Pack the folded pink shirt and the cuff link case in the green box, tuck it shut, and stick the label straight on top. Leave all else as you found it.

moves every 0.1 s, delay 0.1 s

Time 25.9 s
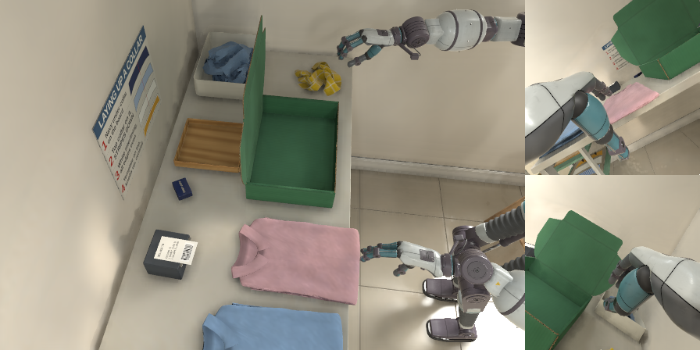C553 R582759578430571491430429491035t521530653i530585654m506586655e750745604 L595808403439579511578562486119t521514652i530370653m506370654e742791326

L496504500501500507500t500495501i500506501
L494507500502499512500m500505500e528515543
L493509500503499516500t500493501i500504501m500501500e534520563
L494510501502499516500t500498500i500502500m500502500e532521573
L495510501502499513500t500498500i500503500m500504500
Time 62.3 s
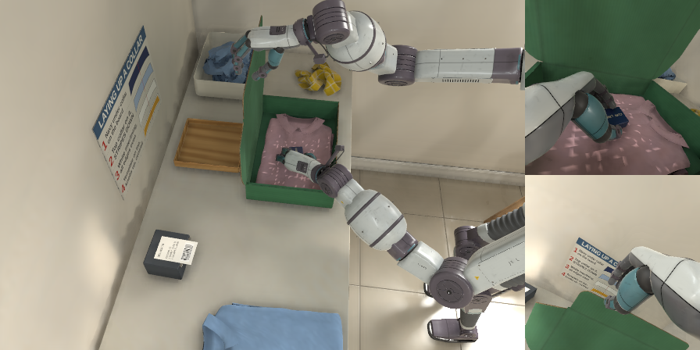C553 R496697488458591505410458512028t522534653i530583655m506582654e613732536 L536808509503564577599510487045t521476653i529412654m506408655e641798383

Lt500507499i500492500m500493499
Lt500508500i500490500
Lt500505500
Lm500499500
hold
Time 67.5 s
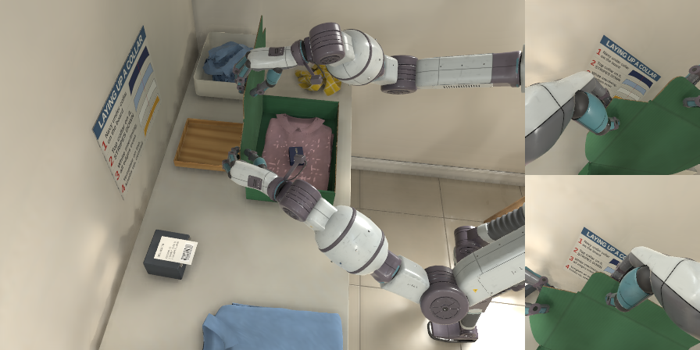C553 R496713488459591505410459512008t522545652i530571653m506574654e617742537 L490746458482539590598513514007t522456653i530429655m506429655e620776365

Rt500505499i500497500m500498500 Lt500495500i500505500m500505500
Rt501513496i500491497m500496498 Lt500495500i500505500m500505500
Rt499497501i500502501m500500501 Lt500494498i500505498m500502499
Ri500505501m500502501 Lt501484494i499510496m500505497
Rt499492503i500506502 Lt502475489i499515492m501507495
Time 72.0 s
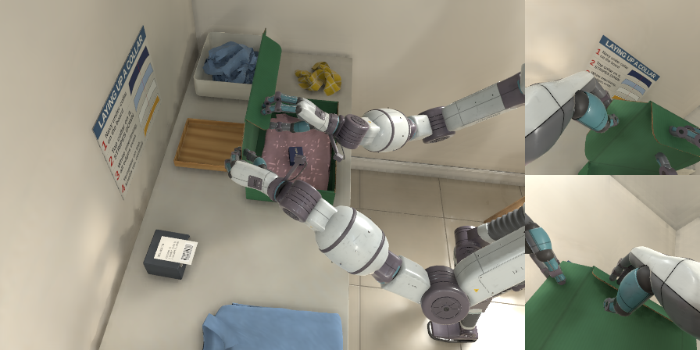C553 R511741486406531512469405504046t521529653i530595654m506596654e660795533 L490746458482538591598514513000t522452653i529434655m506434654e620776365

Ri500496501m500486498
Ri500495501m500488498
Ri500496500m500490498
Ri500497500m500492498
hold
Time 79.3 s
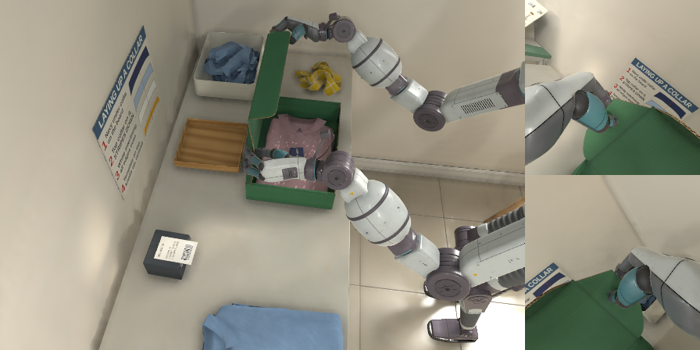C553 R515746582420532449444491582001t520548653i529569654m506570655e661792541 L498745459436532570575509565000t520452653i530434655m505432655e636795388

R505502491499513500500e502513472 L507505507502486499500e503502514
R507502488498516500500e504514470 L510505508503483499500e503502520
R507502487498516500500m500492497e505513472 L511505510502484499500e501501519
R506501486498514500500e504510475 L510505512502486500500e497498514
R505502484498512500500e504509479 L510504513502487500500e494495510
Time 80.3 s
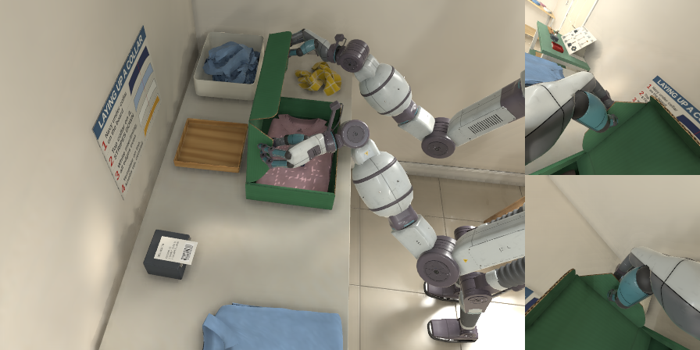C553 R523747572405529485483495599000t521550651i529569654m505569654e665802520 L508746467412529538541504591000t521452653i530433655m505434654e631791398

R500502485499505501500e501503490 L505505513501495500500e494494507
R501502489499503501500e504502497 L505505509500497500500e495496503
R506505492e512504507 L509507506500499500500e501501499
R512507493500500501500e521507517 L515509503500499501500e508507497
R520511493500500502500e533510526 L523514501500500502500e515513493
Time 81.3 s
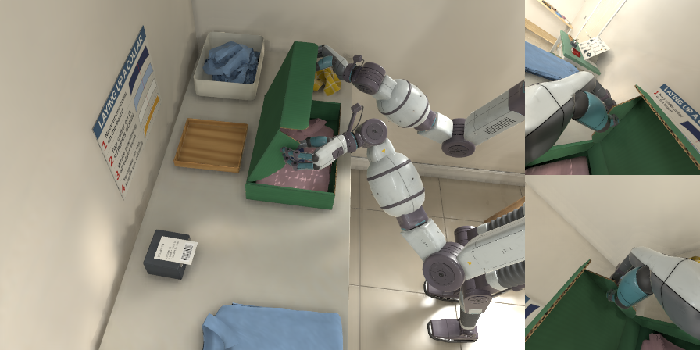C553 R541756565402520494493495600000t522550652i529570654m505568654e693811527 L527756469407520530531504595000t522452653i531432655m506434654e642799392

R518524495500499502500t501512496i500491497m501495497e533507501 L520524500500501503500
R516524496500499503500e533504508 L518523501500501502500
R514525497500498503500e530504503 L516524501500501502500
R513526497501498502500e526505493 L515524500499501503500
R512526497501499502500e524505489 L514524500499501503500
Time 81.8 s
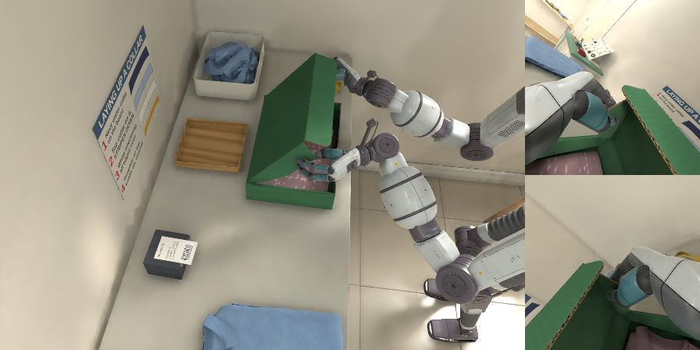C553 R551767564401513494493494600000t522550652i530570654m506568654e709814526 L538767467406514530531506595000t522452653i531432655m506435654e652805386

R510526497501499503500e523503495 L512524500500502503500
R508526498500498503500e522501501 L510524500500502503500
R507525499500498502500e519501498 L509522501499501503500
R503517499500499501500e510501496 L505514502
hold
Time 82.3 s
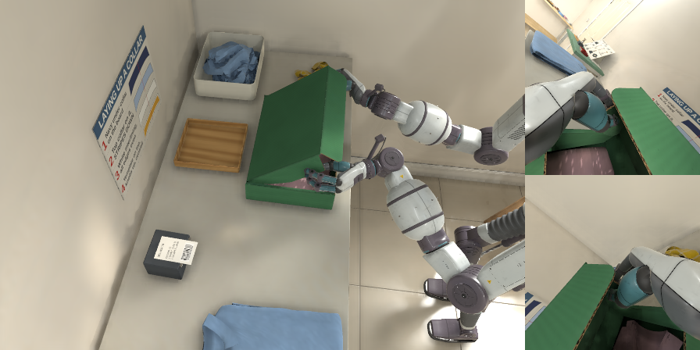C553 R557777563401507492492492599000t522550652i530570654m506568654e719815523 L544777466405507531532508594000t521452653i531432655m506435654e658807381

hold
hold
R498504500t500506498i500495498m500498499 L499501502t500492497i499506498m500501499
R498504501t500501500i500499500m500500501 L499501501t500501500i500501500m500501500
R499504501t500499500i500501500m500501500 L501501500i500499500m500499500
R501503501 L503501499500502500500m500499500
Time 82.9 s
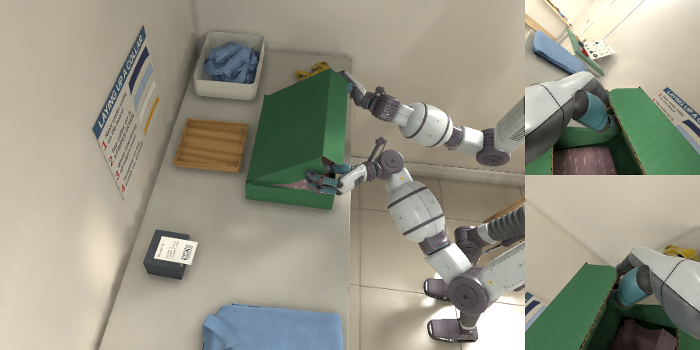C553 R557778564401507492492492599000t522549652i530571654m506569655e719815523 L544778466405508532532508594000t522454653i531431655m505434654e658807381

R503504501500498499500t500499500i500501500m500501499 L508502498500504500500t500501500i500499500m500499500
R507504500500495500500t500501500i500499500m500498499 L513503497500507500500t500499500i500501499m500501499
R515506500500492500500t500497500i500502500m500501499 L521506496500511500500t500503500i500498499m500498499
R522506502501489500500t500499500i500500499m500500499 L525506492499514500500t500501500i500500499m500499499e514496454
R525506505502486499500t500494500i500504499m500504499 L522503482497515500500t500505500i500497499m500495499e510489440
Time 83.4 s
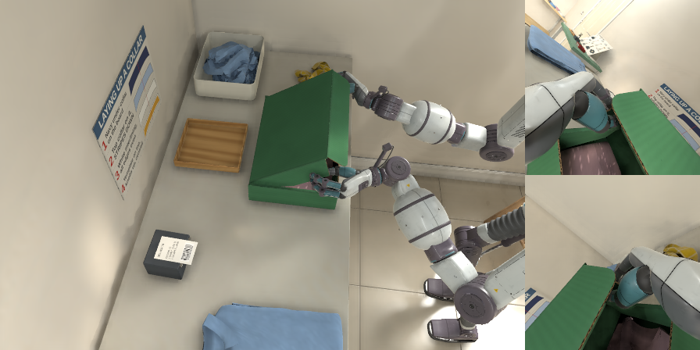C553 R562780564402507484483492598004t522547652i530573654m506571654e730812533 L551780465410508543544508590005t521455653i531428655m505430654e664807367

R523504510503485499500t500497500i500502500m500503500 L515498472494515501500t500502500i499499500m501497499e506481432
R517500519506485498500t499494501i500505501m500506501 L508493466491514501500t500505500i499496500m500494500e502473430
R512497527508485498500m500503501 L505486467488513500500t500502500i499498501m500498501
R507495530510485498500t499493500i500506500m500506500 L505474479486510501500t500505500i500496500m500496501
R503496528512485498500t500497500i500502500m500501500 L508462495484506501500t500501500i500498500m500499501e482476474
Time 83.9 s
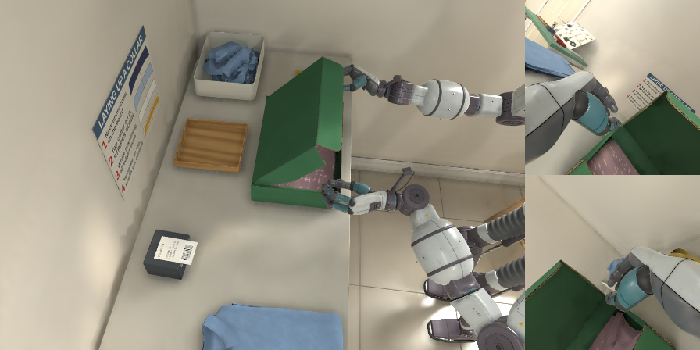C553 R572781571409513460458483589016t522541653i530578654m506577654e745792568 L558777450423516562564521574014t521459653i530424655m506425654e664794335

R496494524513486498500t500495500i500504500m500504500 L509452508483503502500t500504500i500496500m500496500e471482493
R490494520514488497500m500502500 L509448514482501502500t500501500i500499500m500499500e466485505
R484495514515490497500t500494500i500505500m500505500 L508448516481500502500t500504500i500496500m500496500e463487513
R479493511516490498500t500498500i500502500m500502500 L508447517482501502500t500501500i500499500m500499500e460485518
R477495509517491498500t500496500i500504500m500504500 L507453522483502501500t500504500i500496500m500496500e459485522
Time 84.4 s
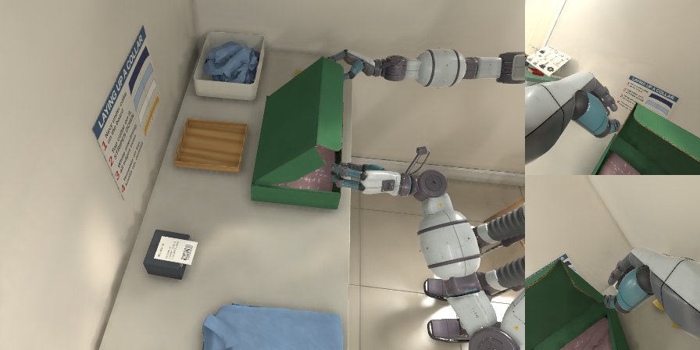C553 R568778581421528446439465571028t521534653i530584654m506582654e738770592 L562751455424533556565546561022t521463653i530420654m506421655e646786338

R477494509517491498500i500502500m500502500 L504458527483503502500t500507500i500494500m500494500e458483527
R477494508516491498500t500495500i500505500m500505500 L500465534483504501500t500510500i500491500m500490500e458482531
R477495509516491498500t500498500i500502500m500502500 L497473540484505500500t500510500i500490500m500490500e459482535
R477494508517491498500t500495500i500504500m500504500 L494479545485507500500m500493500e461481538
R477495508517491498500t500498500i500502500m500502500 L491485550486508499500e464480538
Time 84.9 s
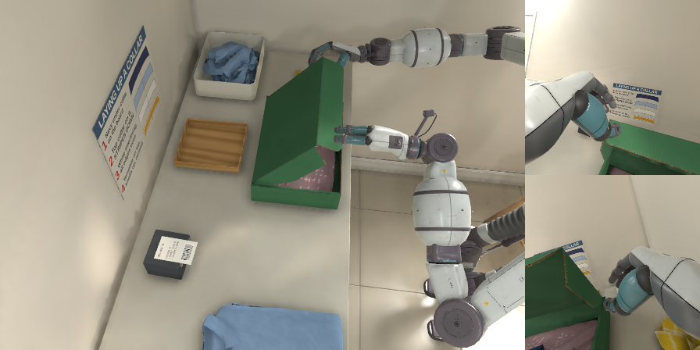C553 R556776586432547444427449546037t521530653i530588654m506587654e723753604 L563733472426547548566563540043t521474653i530410655m506410655e624776356

R477494508516491498500t500495500i500505500m500505500 L490487552487508499500e467478539
R477493508516492498500t500498500i500501500m500501500e469475509 L490488552487508499500e469476539
R478495507516492498500t500495500i500504500m500504500e470480506 L490490553487509499500e471476539
R477495505516491498500t500498500i500501500m500501500e468483503 L489490554487509499500e473474540
R475497503517491498500t500495500i500505500m500505500 L489490554487508499500e476472541
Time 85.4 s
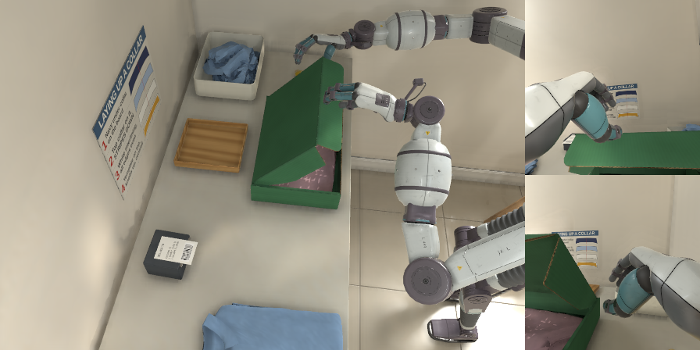C553 R545775590442565450420442517047t521525653i530593655m506591654e706741608 L558727500433560544571569513048t521476653i530408655m506408655e607764378

R473501499516490498500t500499500i500501500m500501500 L490491554488508498500e479471541
R472506493515490497500t500496500i500504500m500504500 L493496553490507498500e485477541
R470509488515490496500t501499500i500501500m500501500 L496501550493506499500e491484540
R467514483515489496500t501495500i500505500m500505500 L500508547496504500500e497493538
R466518479515488496500t500499500i500501500m500501500 L502512544e502499537
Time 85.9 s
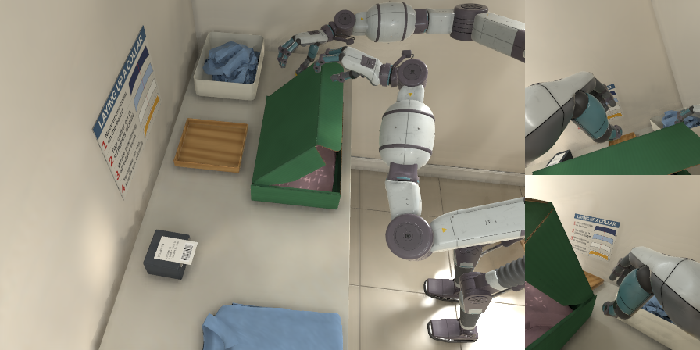C553 R530778588455580461417446485054t521521653i530597655m506595654e684739604 L555725528439569538572568492048t521476653i530408655m506408655e600753400

R465519477515489496500t500495500i499504500m500504500 L503514537e505503531
R465518478515489496500t500499500i499501500m500501500 L503511528e505503524
R467518478514489496500t500495500i500505500m500504500 L502507516
R470517478513490496500t500493500i500507500m500507500
R477513483510493497500t500490500i500510500m500510500
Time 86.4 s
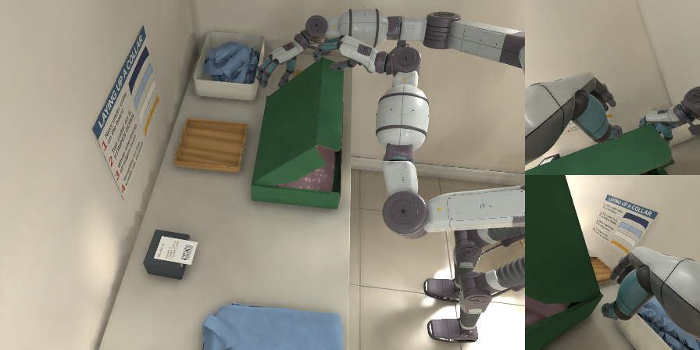C553 R512789577468591475421460454064t521517653i530602655m506600654e657739590 L557730543439569538572569491048t521476653i530408655m506408655e602753411

R485508489507495498500i500506500 L500501499
R493504496i500502500m500504500 L501501500500500499500
L501500501
hold
hold
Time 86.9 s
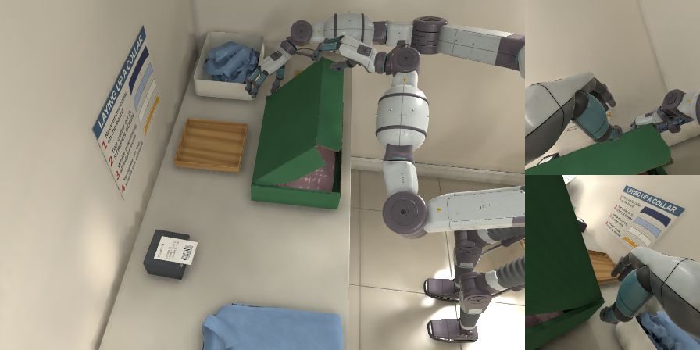C553 R507792573472594480423466446080t521508653i530609655m506608654e650738586 L557730543440570539573568491048t521476653i530408655m506408655e602754411

hold
hold
hold
L499500500
hold
hold
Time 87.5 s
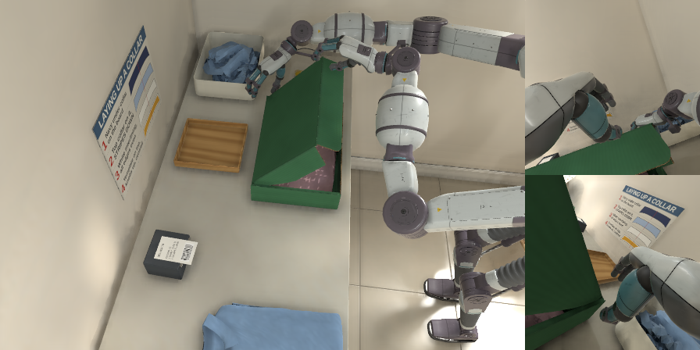C553 R507792573472594480423466447080t521508653i530609655m506608654e650738586 L556730543440570539573568491048t521476653i530408655m506408655e602754411

hold
R503506499 L507500499500500501500
R507512498 L514500498500500502500
R510517497 L518500498500500503500
R511517496 L516500499501500503500e501502498
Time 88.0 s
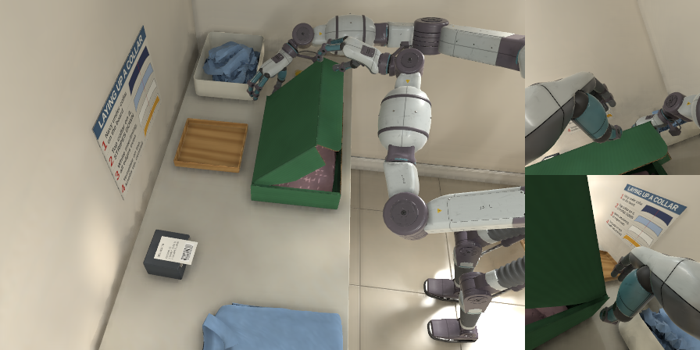C553 R509796572472594481423466447080t521508653i530609655m506608654e653740587 L561730542438568539571570491048t521476653i530408655m506408655e603755411

R511519495 L509506499
R511519495 L500511500
R509515496 L496514500
R507508497 L497513500
R504503498 L499510500
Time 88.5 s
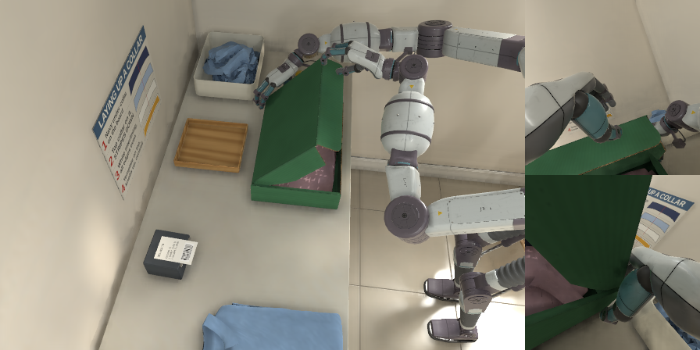C553 R514804570472594481423466447080t521508653i530609655m506608654e658744588 L562735542437567539570571491048t521476653i530408655m506408655e604758409

L499507500
L500509500
Ri500499500 L501514500500500501500e502504496
L502518500500500502500
L501519500
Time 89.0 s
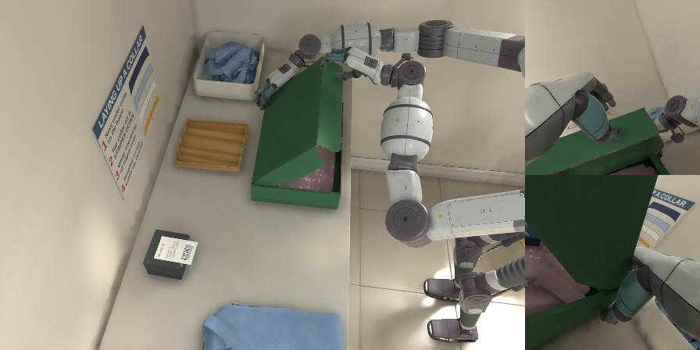C553 R515805570472594480423466447080t521508653i529609655m506608654e658744589 L563742542436566539569572491046t521475653i530408655m506408655e606760408

L498518500499500494500t500502500
Ri501499500 L495514501498500487500e501501504
L494511501498500484500t500503500e499497507
L495512501498500484500e500499507
L499514501499500490500e503503503
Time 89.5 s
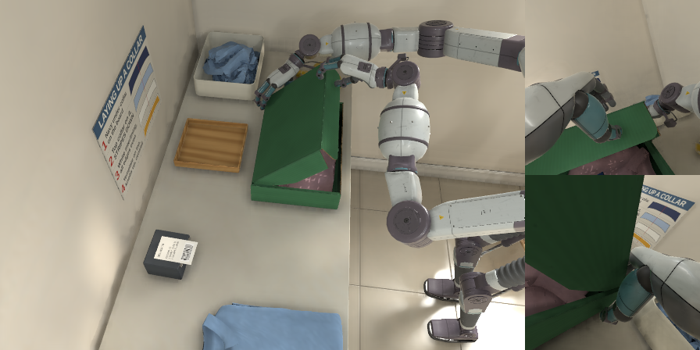C553 R515805570472594480423466447080t521508653i530608654m506608654e658744589 L562749542451579537582556490048t521476653i530408655m506408655e607762409

L504517500
R500500500 L508521499500500502500
L510525498500500504500
L511526499501500506500e508515491
L511526499501500508500
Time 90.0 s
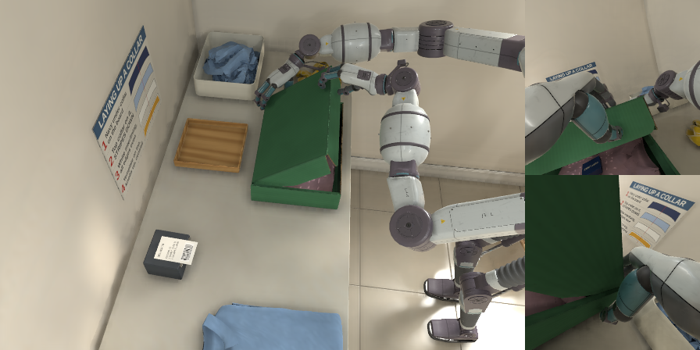C553 R515805570472594480423466447080t521508653i530608654m506608654e658744588 L566760542450578538582557490050t522478653i530408655m506408655e611768407

L509525499501500509500t499499500
Ri500498500 L508524499501500509500t498499500
L507525499501500509500e509512492
L507525499501500509500t498499500e508510492
L506524499501500509500t498498500e508510493
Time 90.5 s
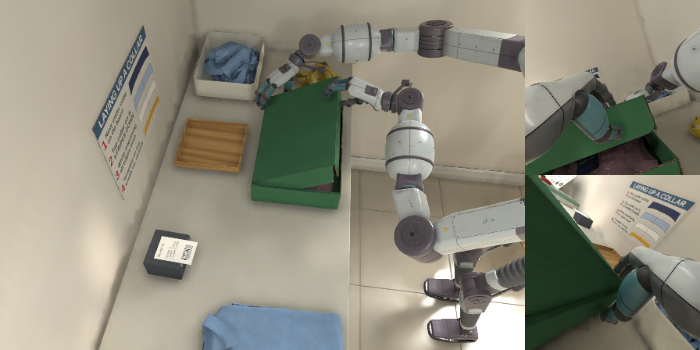C553 R515804570472594481423466447080t521508653i530608654m506608654e658744588 L570772541439569539572569491049t522478653i530408655m506408655e615775403

L505524499501500508500m501500500e509511495
L503521499e508509496
L502520500e506507498
L501517500500500498500e504505499
L500516500499500495500t498498500
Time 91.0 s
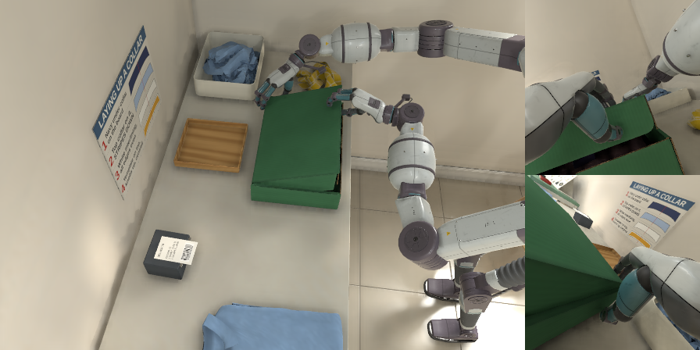C553 R515805570472594480423466447080t521508653i530608654m506608654e658744588 L573782541435565539568573491050t522477653i530408655m507407655e619779401

Ri501499501 L499514500499500492500m499501500
L499513500499500491500t498496500m499502500
L502508500
L506503499t499497499i500497500m499501499
Ri500498500 L512501498t499499499i500496500m499500499e502502499
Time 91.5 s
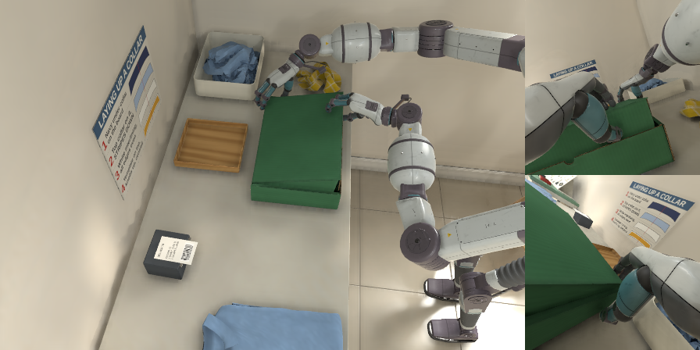C553 R515805570472594480423466447080t521508653i530608655m506608654e658744589 L575787540442572538575565490052t520477653i530406655m506403655e621781402

L516501497499500500500e502502499
L515506494496500502500t501503500m500503499e502502498
L510514492492500505500e500501496
Ri500499499 L504520489489500507500t502502500m500505499e499499495
L500523488488500507500m500505499e498499494
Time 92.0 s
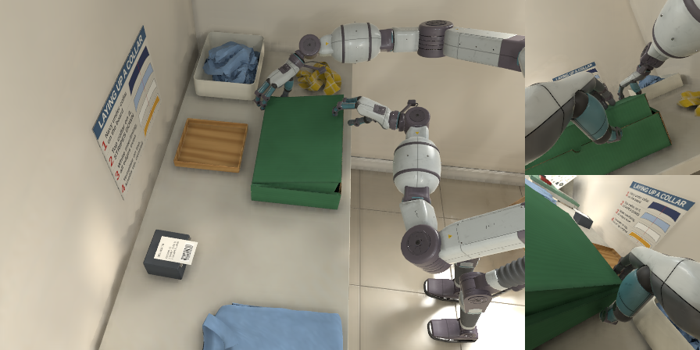C553 R515805570472594480423466447080t521508653i530608655m506608654e658744589 L580791536437572531571569483056t521479653i530404655m506402654e621781400

L499523491490500505500m500505499e500500496
L499521494494499503500e502502498
Ri499500500 L499518497497499501500e503503499
Ri500501500 L500517499m500503500e504504499
L500514500
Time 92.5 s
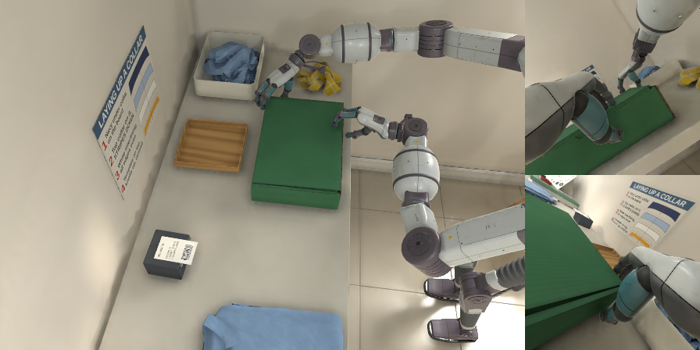C553 R515804570472594481423466447080t521508653i529608654m506608654e658744588 L579800533432570523566572477058t521480653i530402655m505402653e622782398

L499514500
L497514501i499504500m501508501
Ri500500501 Lm501510501
Li499507500m501511501
Lm501512500
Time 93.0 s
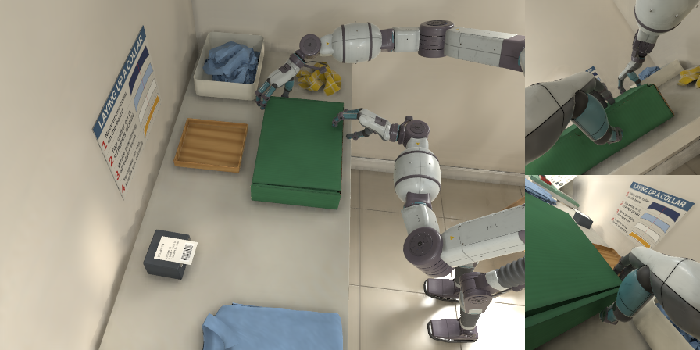C553 R515804570472594480423466447081t521508653i529609655m506608654e658744588 L580801533430568523564573478060t522480653i530400655m505399655e622783399

Ri501499500 Li500508499m501513499
L496512501i500509499m501514499
R497502502 Li500510499m501515499
R497503502i501499500 Lm501516499
Ri501498500 Li500510499
Li500510499m501517499
Li500510499m501517499
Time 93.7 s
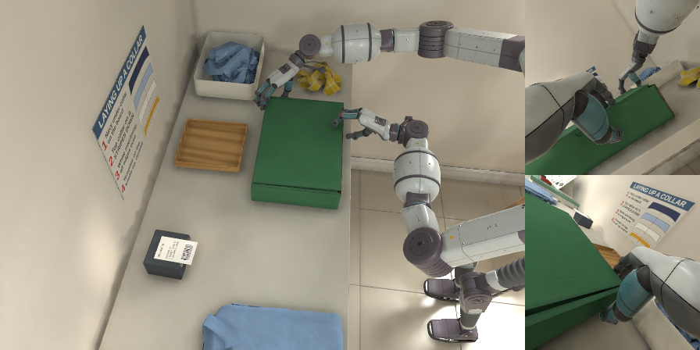C553 R515804570472594480423466447080t521507653i531608655m506608654e658744588 L580801533430568523564574478058t522480653i530402655m506401655e622783399

Ri500499500 Li500510499m501517498
L497510500i500510499m501518498
L497503500
Ri499499500 L498495502i499510499m500518497e495496499
R499500501 L499487504e493493502
Ri499500500 L501482509500501497500i499504499
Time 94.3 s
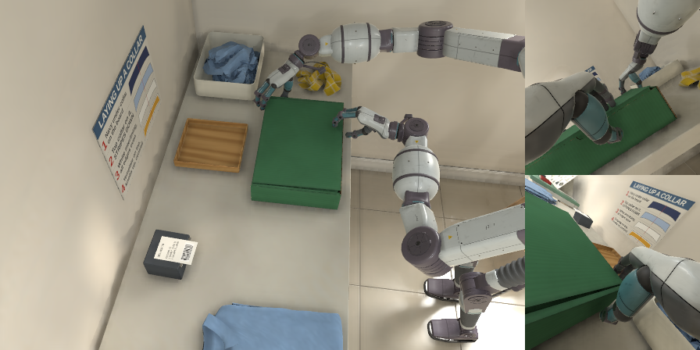C553 R514805570472594480423466447080t521507653i530607655m506608654e658745588 L579798534432570523566572477047t522480653i529412654m506413654e620781399

Ri500501500 L502480516i500496500m500503498
L502483521i500492501m500489501
L501485524i501492501m500486502e497493524
L501487522m500488502
L501490518
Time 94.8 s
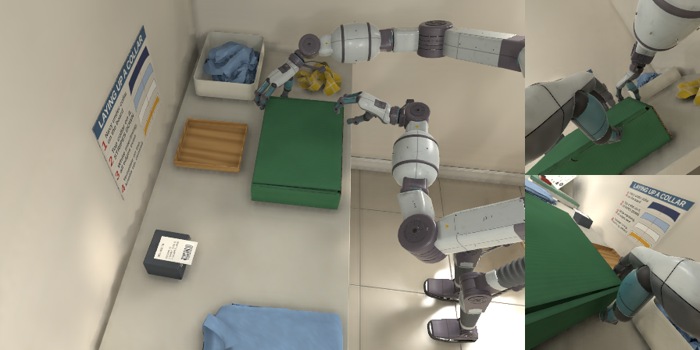C553 R514805570472594480423466447080t521507653i530608655m506608654e658744588 L580788545433571523567571477055t522480653i530404654m506405654e619778410

L501494512
L501497505
hold
hold
hold
hold
